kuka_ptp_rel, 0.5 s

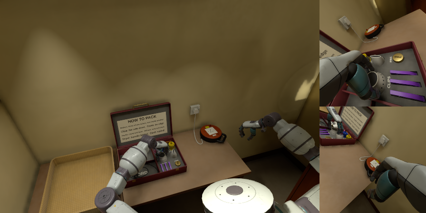R joints 122 83 -70 100 98 -68 -9, 709 -520 226, 1 0 -100, 90 44 1, 28, tips 22 34 153, 30 81 154, 5 83 154. L joints 114 41 -74 90 87 -62 -12, 847 93 76, 0 1 -100, -53 85 1, 65, tips 22 -15 154, 30 -100 155, 5 -100 154. Torso joints 274. Base. Camera -149 355 1249, 80 -21 -57, -27 -96 -3

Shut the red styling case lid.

R: PTP_REL {A1 1.88, A2 -1.26, A3 1.46, A4 -0.33, A5 -0.36, A6 -2.64, A7 1.63}
R: GRIP(29.9)
R: SET_thumb({thumb_x -0.9, thumb_y 0.7, thumb_z -0.6})
R: SET_middle({middle_x 0.0, middle_y 0.9, middle_z 1.2})
L: PTP_REL {A1 2.29, A2 0.57, A3 0.00, A4 0.53, A5 1.45, A6 -1.48, A7 0.74}
L: GRIP(65.7)
